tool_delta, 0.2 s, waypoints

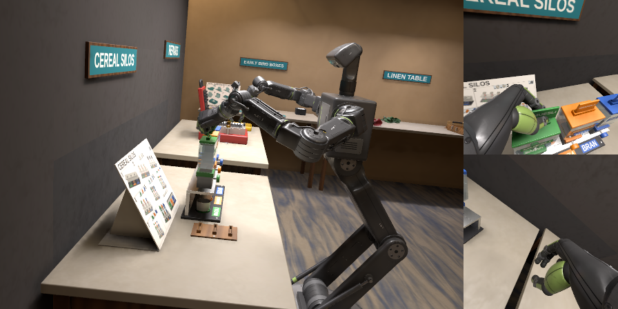R 54 310 2169, 1 100 0, -100 1 8, 22, tips 15 28 124, 24 65 125, 6 66 125, -10 40 66, -22 39 60. L -62 277 1582, 0 77 64, 100 0 -1, 0, tips 16 -38 124, 24 -51 126, 6 -53 125, -10 -43 56, -22 -42 51. Base. Camera 605, 2 22 97, 99 -10 0

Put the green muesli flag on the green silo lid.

R500500500500500500499t500500500i500500500m500501499r500500500l500500500 L500498501500500500500t501500500i500499500m500501500r500501500l500500500 B500500500
